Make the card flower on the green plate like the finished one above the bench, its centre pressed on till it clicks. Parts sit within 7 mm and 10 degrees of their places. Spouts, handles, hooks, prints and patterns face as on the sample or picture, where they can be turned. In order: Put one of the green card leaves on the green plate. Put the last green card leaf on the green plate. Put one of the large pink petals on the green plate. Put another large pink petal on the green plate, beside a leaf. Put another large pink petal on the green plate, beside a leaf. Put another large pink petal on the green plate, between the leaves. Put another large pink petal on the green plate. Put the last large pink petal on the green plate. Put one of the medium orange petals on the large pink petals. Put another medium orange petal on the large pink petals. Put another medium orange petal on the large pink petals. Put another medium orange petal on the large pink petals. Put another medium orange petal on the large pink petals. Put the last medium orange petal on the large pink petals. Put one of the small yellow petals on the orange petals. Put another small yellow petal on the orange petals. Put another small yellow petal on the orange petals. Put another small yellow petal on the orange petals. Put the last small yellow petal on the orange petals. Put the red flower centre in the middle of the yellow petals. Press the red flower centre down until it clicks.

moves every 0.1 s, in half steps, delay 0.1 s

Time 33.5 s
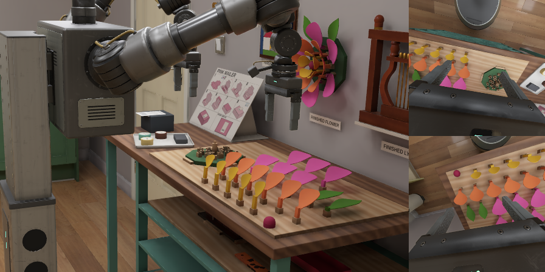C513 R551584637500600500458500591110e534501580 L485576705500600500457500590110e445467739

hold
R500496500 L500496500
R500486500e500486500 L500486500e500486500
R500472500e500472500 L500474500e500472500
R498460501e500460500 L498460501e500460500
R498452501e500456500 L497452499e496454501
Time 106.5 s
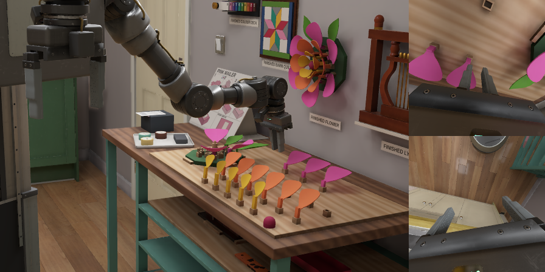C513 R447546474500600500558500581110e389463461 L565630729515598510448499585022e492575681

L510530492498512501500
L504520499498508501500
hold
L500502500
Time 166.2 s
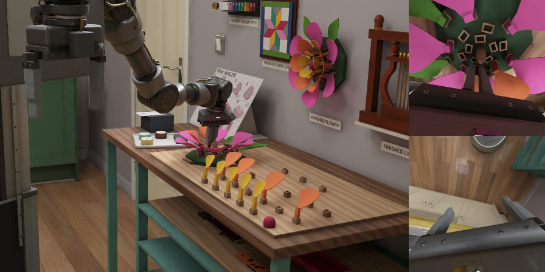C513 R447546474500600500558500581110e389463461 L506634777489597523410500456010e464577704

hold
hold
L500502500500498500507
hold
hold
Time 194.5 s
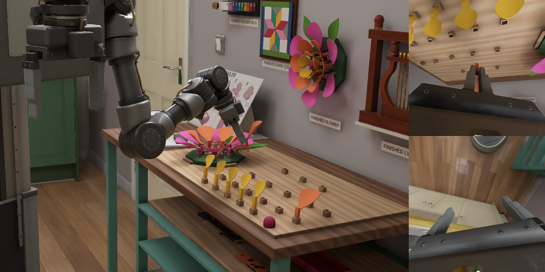C513 R447546474500600500558500581110e389463461 L530610698547588506503491600009e467595639

L480500605502532506500
L482502604503534508500
L482504602502536510500
L480506599502536510500
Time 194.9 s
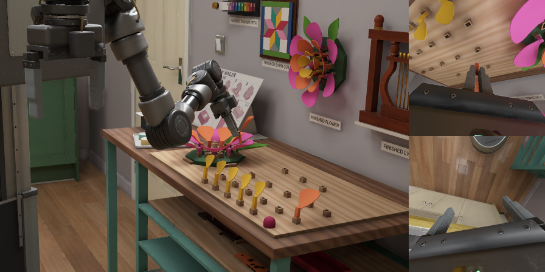C513 R447546475500600500558500581110e389463461 L526611720544590496527491596009e479590657

L480508592502536512500
L481508588502538512500
L479508584502538512500
L479510578502538510500
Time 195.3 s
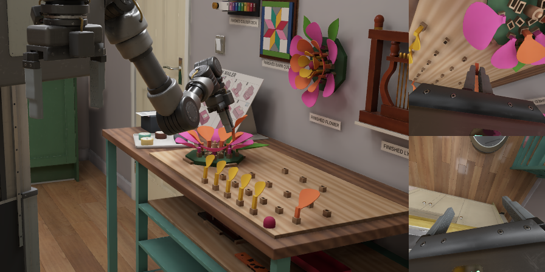C513 R447546474500600500558500581110e389463461 L522612738534593486553493585009e482584678

L480514573502536510500
L481518564502536510500
L481522558503536509500
L482532549503536508500
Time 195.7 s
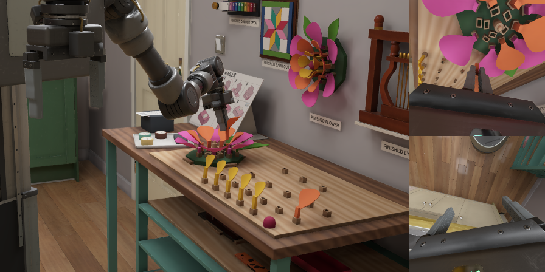C513 R447546475500600500558500581110e389463461 L518616753523595479573498568009e480576694

L485538540505536507500
L490542525504530505500
L495538515503522503500
L498530505503514501500
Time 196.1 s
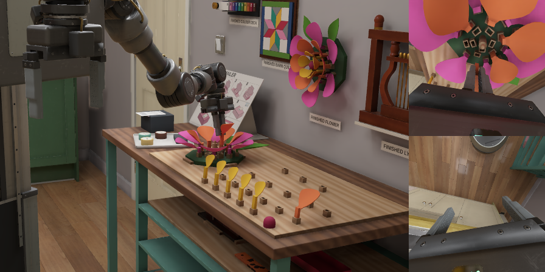C513 R447546475500600500558500581110e389463461 L515624760513596476587500549009e477572702

L499520503
L500512500500502500500
hold
hold
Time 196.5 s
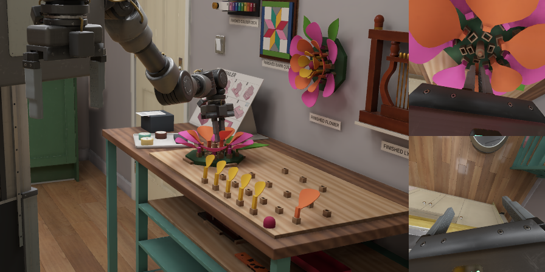C513 R447546474500600500558500581110e389463461 L515628761511596476590500544009e477571703

hold
hold
L497504499502500499500
L495512498
L497522499
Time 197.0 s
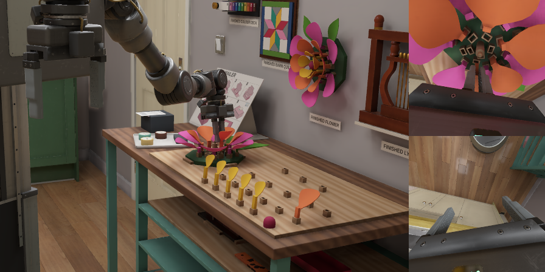C513 R447546474500600500558500581110e389463461 L515629760512597477590500544009e476572703

L500526500
L500524500
L498522501
hold
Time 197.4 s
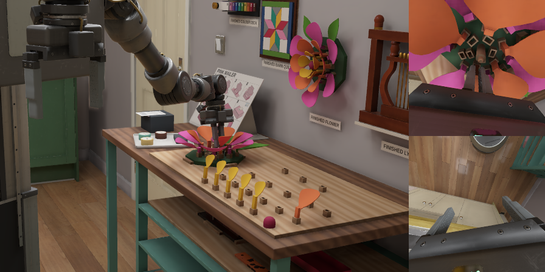C513 R447546474500600500558500581110e389463461 L514633760512597477590500544009e476572703

hold
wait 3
L500502500501500502508
hold
hold
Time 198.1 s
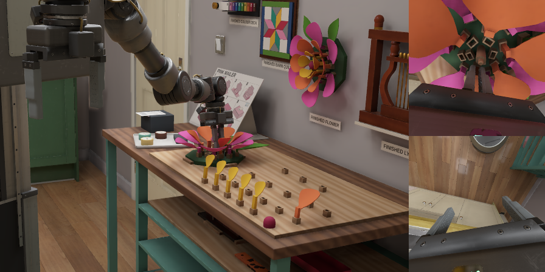C513 R447546474500600500558500581110e389463461 L514634760511597477590500544011e475572704

hold
hold
hold
L497482503
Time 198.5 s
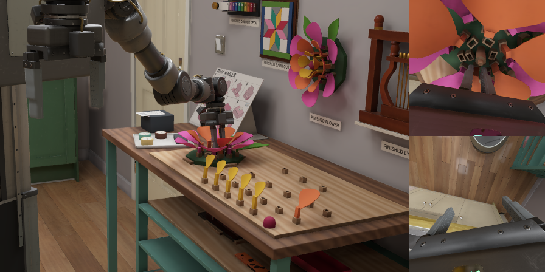C513 R447546474500600500558500581110e389463461 L514634760511597477590500544017e475572703

L496464508500498500500
L496448508501490497500
L498442501501482497505
L501440480501474496500
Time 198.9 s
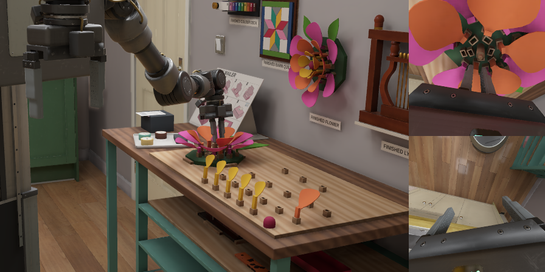C513 R447546475500600500558500581110e389463461 L514625762514597479587499550017e476573702

L509444461500468494500
L516456437499464492500
L522466420500462489500
L526478408502462489500
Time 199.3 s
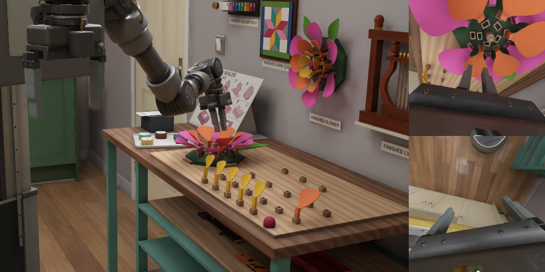C513 R447546475500600500558500581110e389463461 L517615750524596484571494570022e479580687

L526484401502462489500
L527490399501464491500
L529496398501466491500
L531500397499468492500
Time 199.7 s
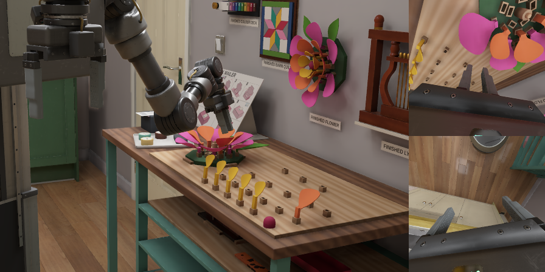C513 R447546474500600500558500581110e389463461 L522613730534594494550487585022e479589666

L529500398499470492500
L529502398499472492500
L529502398497472492500
L529502398495474493500
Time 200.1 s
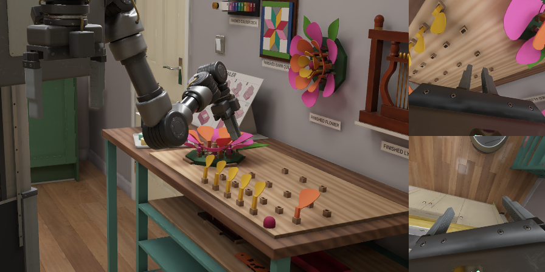C513 R447546474500600500558500581110e389463461 L528613709539592501530486594022e471594647

L530504400495476493500
L531506397494476496500
L532504399494476496500
L532504401494478496500
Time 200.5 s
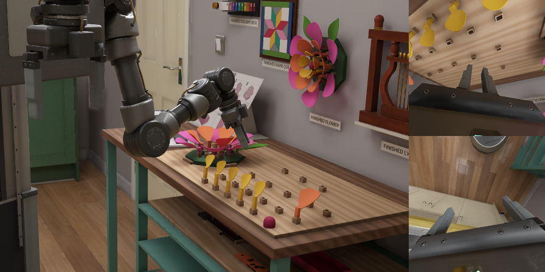C513 R447546474500600500558500581110e389463461 L535613688542591506513488598022e458598641

L532506399494480496500
L534506399493482498500
L534508399491482499500
L534510400492482501500
